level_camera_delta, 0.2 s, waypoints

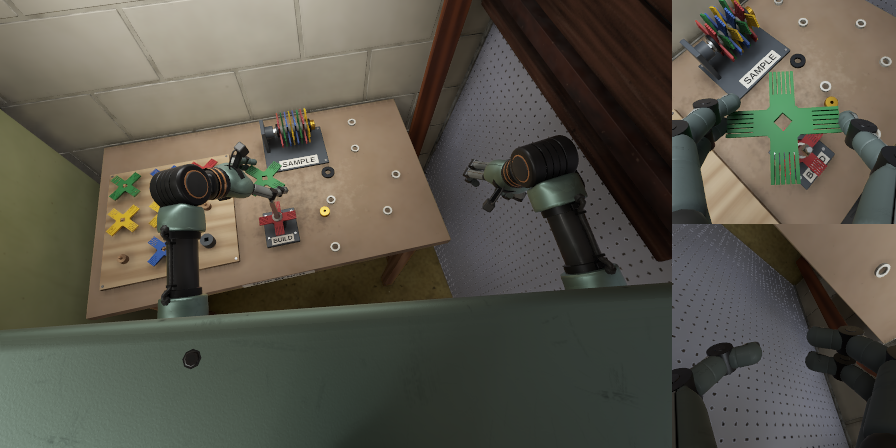R 357 625 383, 11 92 38, -85 -11 52, 34, tips 0 -26 129, 12 26 131, -12 25 131. L -169 612 399, 38 73 57, 79 6 -61, 91, tips 0 57 145, 12 -46 147, -12 -57 146. Base. Head -4 66. Camera 809, 0 91 41, 100 0 0

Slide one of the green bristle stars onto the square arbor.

R499500500500500500501t500499501i500500500m500500500 L500501497500500500485t500493501i500501500m500513501 E501500
